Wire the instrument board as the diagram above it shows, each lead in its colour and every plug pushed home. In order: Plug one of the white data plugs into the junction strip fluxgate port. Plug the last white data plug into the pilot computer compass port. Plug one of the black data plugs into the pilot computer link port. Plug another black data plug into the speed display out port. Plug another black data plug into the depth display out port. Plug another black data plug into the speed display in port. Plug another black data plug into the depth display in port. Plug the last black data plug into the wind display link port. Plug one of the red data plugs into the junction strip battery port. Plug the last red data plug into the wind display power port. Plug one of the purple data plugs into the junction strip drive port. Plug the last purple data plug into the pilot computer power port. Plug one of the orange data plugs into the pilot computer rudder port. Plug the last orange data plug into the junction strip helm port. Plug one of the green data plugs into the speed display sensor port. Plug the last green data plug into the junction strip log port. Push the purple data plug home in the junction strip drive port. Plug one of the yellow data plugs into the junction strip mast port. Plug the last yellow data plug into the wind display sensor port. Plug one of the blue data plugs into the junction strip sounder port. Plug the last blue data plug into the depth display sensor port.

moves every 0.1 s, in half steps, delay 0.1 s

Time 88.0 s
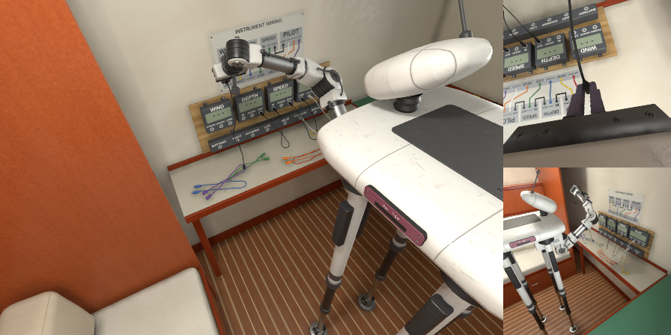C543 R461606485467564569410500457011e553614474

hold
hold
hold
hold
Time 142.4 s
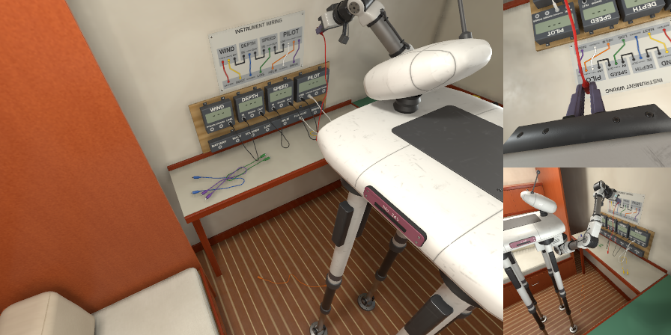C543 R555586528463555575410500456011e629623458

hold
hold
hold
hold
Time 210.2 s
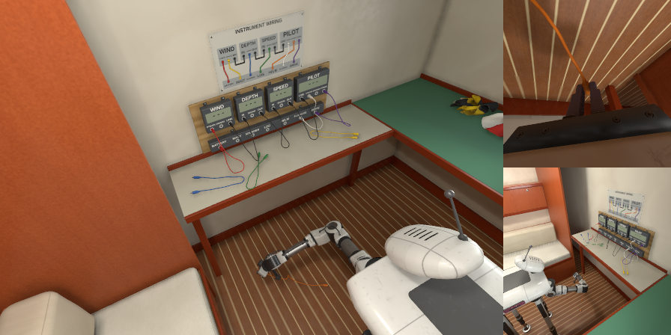C543 R469881430459588524448500414011e575803439

R511390476503512504500e511460514
R514390480502510505500e507456512
R516390481504510506500e507454512
R518388486505512504500e507450512
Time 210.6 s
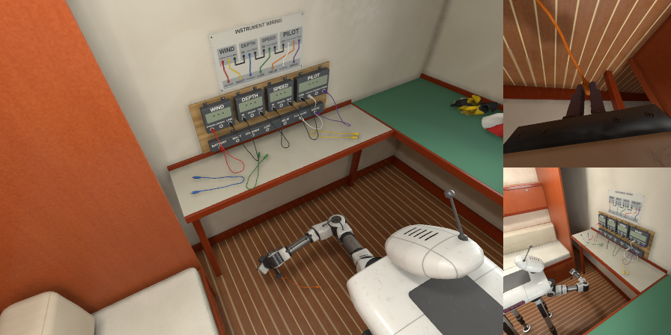C543 R472858425458586530442500419011e578794443

R521390492505512504500e510448511
R527390499504510506500e518452508
R530392503506510507500e524452509
R533392509506510505500e525450507
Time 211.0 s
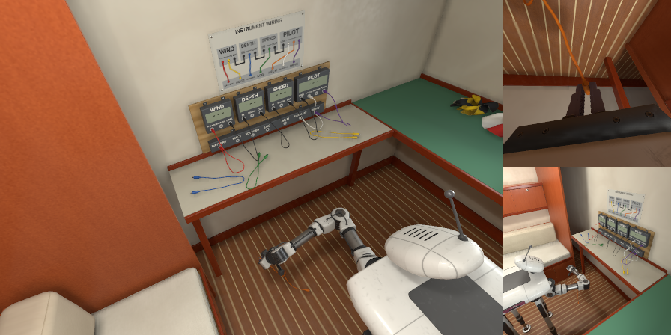C543 R477834423457583536435499424011e581783445

R537394515505510504500e528444506
R539394520505510504500
R541396521506510505500
R541392521506510505500e538446500
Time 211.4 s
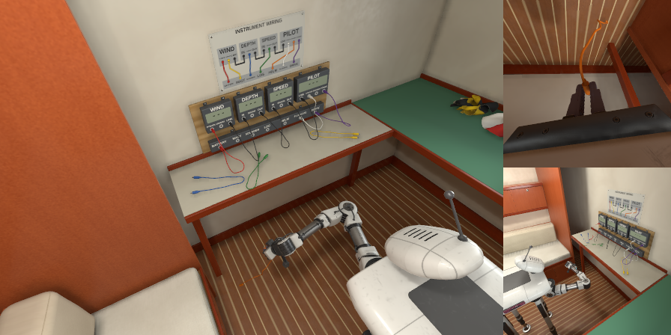C543 R484812425457580542430500429011e588772446

R541396521506508505500e537450497
R540396523506508505500e537452495
R540398523506510505500e538450494
R541394521506510505500
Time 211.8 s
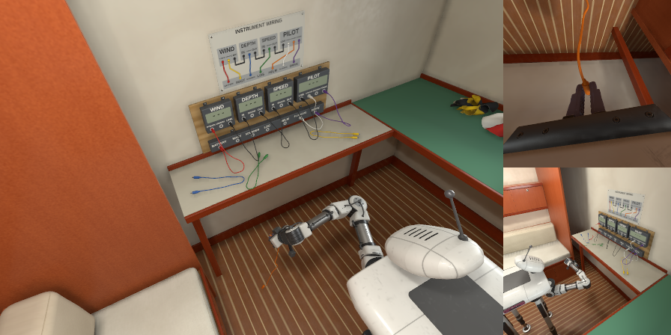C543 R493789430456576549426500433011e596762446

R541394521506510505500
R542396524506510505500
R542396524506510505500e531454486
R543394522506510505500e532452484
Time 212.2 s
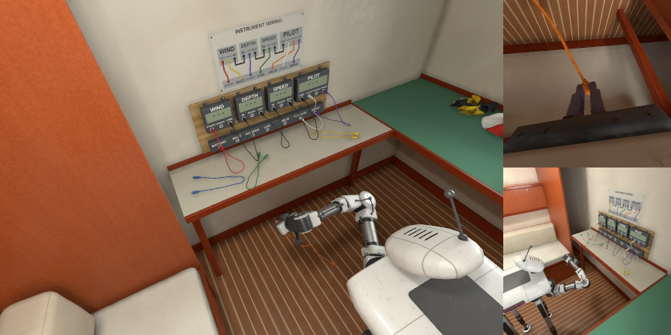C543 R502766434457572555421500439011e603753444

R541394521506508505500e526454481
R541396521507508503500e525456481
R541396521507510503500e523456480
R543394522506510505500e519456478
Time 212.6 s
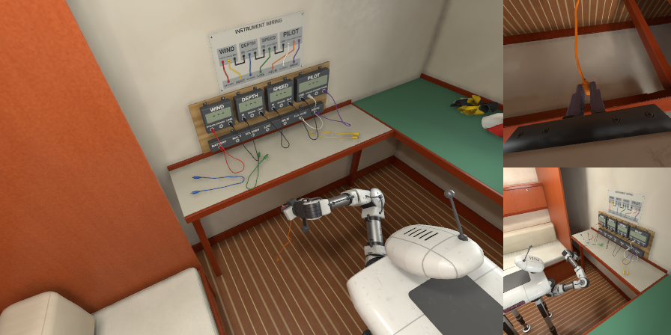C543 R511744438458567561417500444011e609743440

R542394524506510505500e519456478
R543394522507510503500e517456477
R543396522509510504500e514456475
R543396522509510504500e513456473
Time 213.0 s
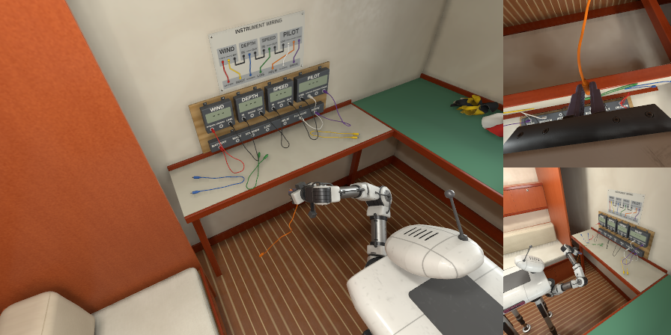C543 R520721443461563567414500450011e613733435

R541398521507510503500e511456472
R534416518507508503500e507464475
R525438514505506503500e505474480
R512468508
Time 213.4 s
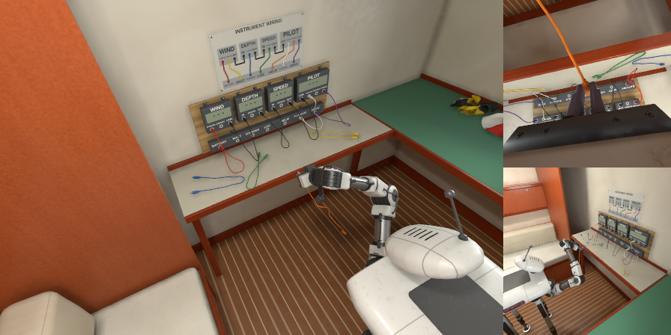C543 R529701447464559572411500455011e615725430

R504488502
hold
hold
R500498500
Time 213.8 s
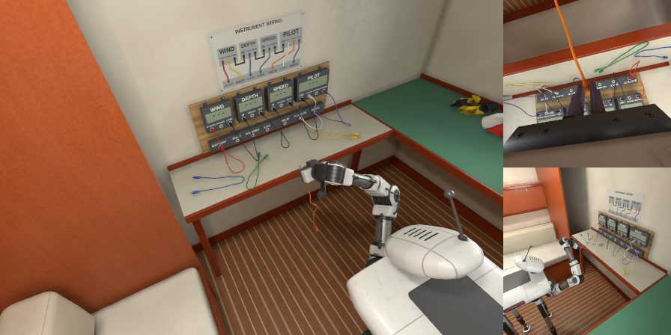C543 R530696448464558574410500456011e615723428

R500492500e502490501
R500480500e502480501
R501470498e502468501
R500462500e500462500
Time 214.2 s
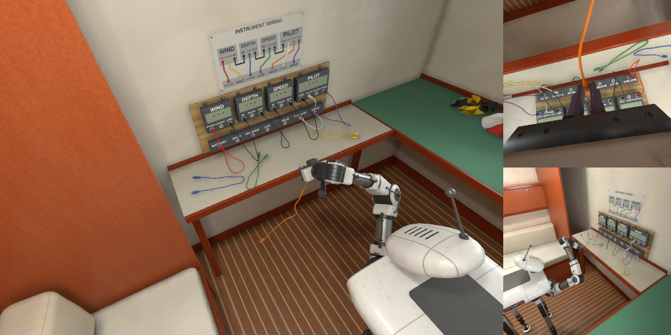C543 R530694448464558574410500456011e615721428

R500450500e496454498
R500446500e495452497
R498452499e498454499
R500454500e500456500
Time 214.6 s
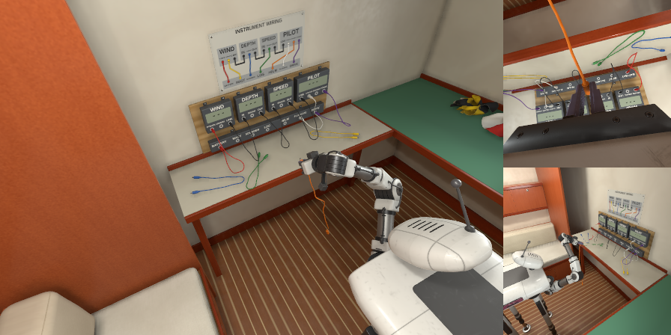C543 R530684448464558573410500456011e614711428

R500456500e500456500
R500458500e502458501
R498460499e502458501
R500458500e500458500
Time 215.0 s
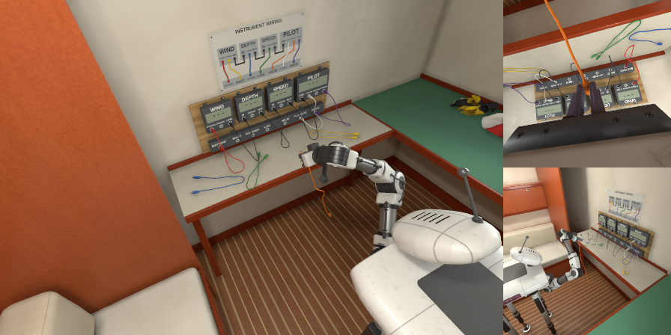C543 R530675448464558573410500456011e614702428

R500458500e500460500
R500458500e500460500
R500460500e502460501
R500458500e502458501
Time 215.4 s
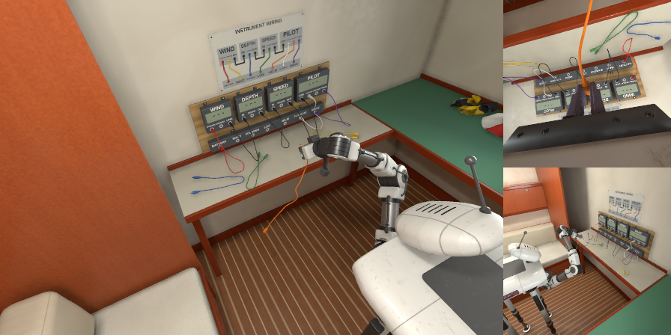C543 R530666448464558573410500456011e614693428

R500456500e500456500
R500456500e500456500
R500456500e500458500
R500460500e502460501
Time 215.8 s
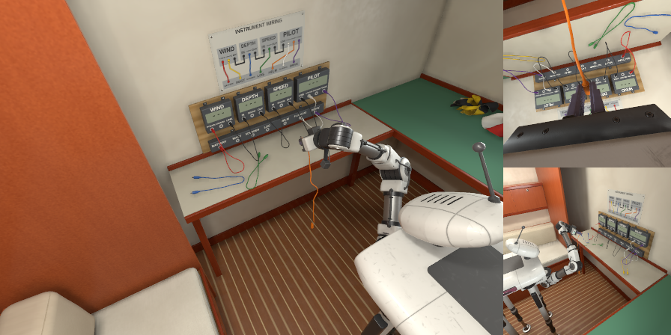C543 R530657448464558573410500456011e614684428

R500460500e502460501
R500458500e500458500
R500458500e500458500
R500466500e504462502
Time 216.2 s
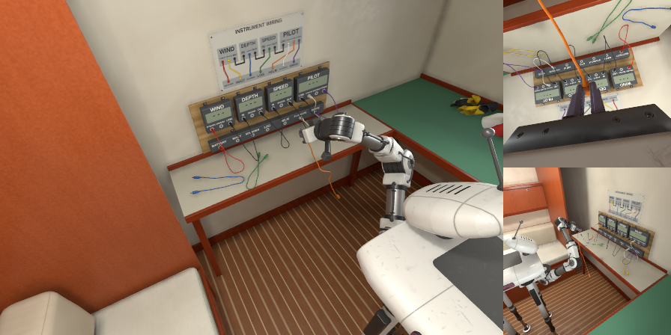C543 R530649448464558573410500456011e614675428

R500476500e505472504
R500488500e503486504
hold
hold
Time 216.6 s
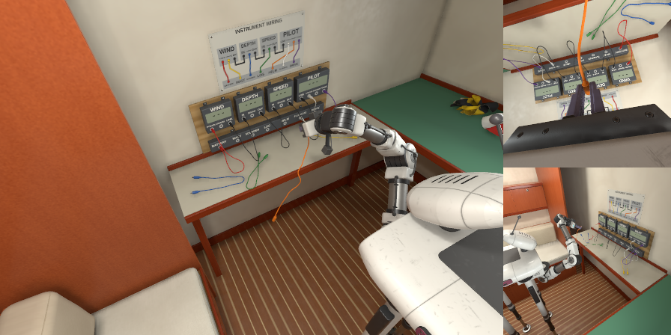C543 R530643448464558574410500456011e615669428

hold
hold
hold
R500496500
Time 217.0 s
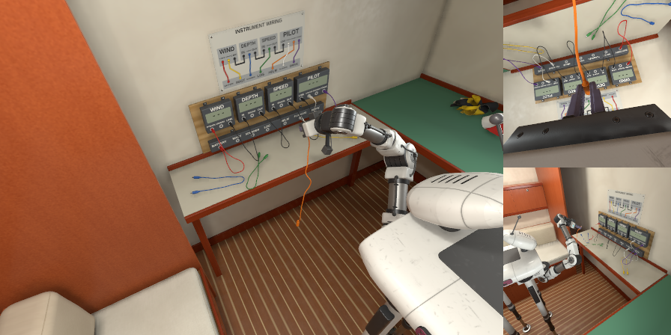C543 R530643448464558573410500456011e615669428

R500488500e500490500
R500478500e502478501
R501468498e502466501
R500460500e502460501
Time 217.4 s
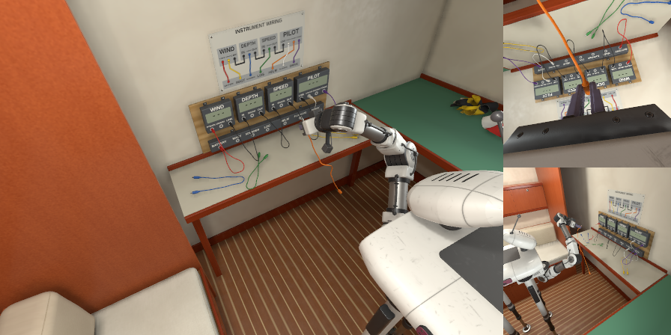C543 R530640448464558573410500456011e615666428

R500450500e499454497
R500444500e495452496
R500450500e497456496
R500460500e500460500
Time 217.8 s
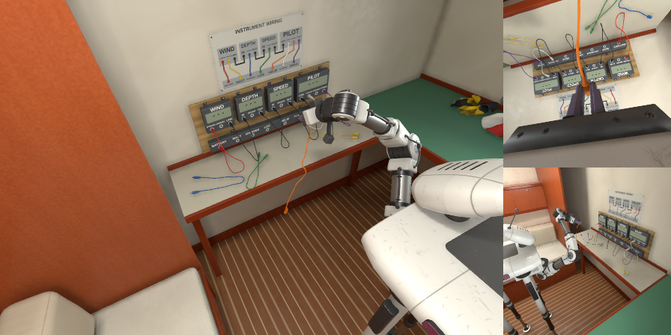C543 R530632448464558573410500456011e615657428

R500462500e502460501
R500458500e500458500
R500458500e500460500
R500462500e500462500
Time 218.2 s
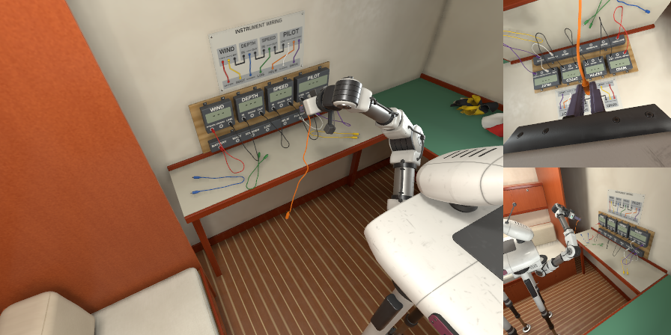C543 R530621448464558573410500456011e614648428

R500462500e502462501
R500460500e500460500
R500460500e500460500
R500462500e502462501
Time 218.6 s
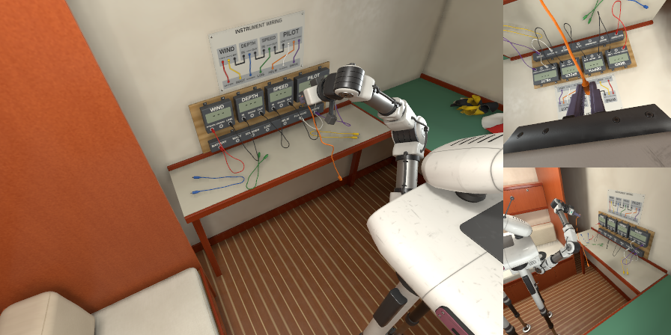C543 R530613448464558573410500456011e614640428

R500460500e502460501
R500458500e500458500
R500458500e500458500
R500458500e500458500
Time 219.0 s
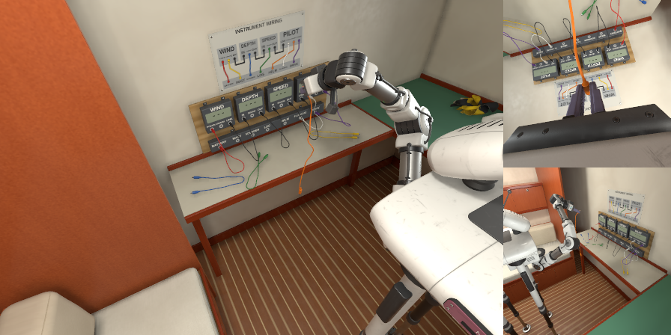C543 R530604448464558573410500456011e615631428

R500456500e500458500
R500458500e500458500
R500460500e500460500
R500464500e502462501
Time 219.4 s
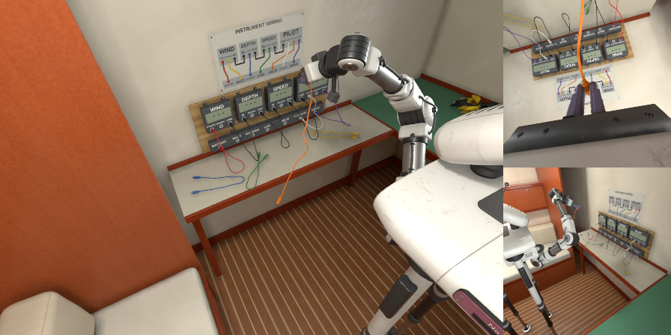C543 R530595448464558573410500456011e614622428

R500470500e503466504
R500480500e505474504
R500490500
hold
